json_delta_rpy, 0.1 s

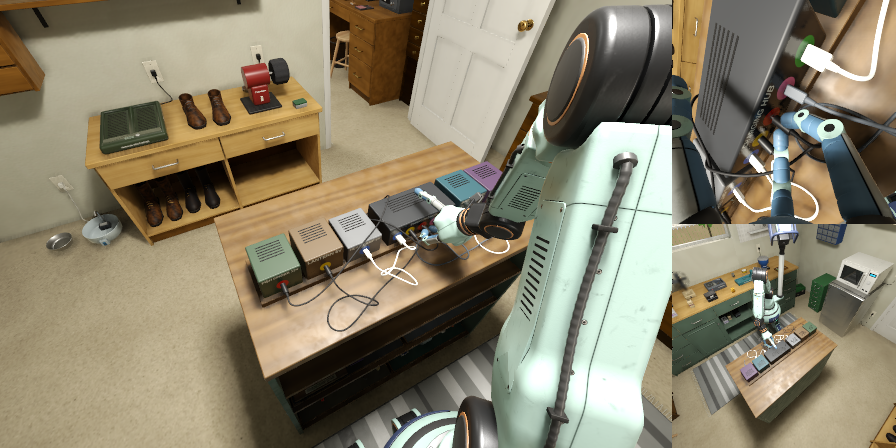R 407 -268 918, 60 1 -80, -80 4 -59, 69, tips 0 -106 133, 11 -2 144, -10 1 144. Base. Camera 43 176 1527, 60 -28 -75, -43 -90 0

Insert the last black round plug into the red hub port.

{"arm": {"grip": 0.38}}
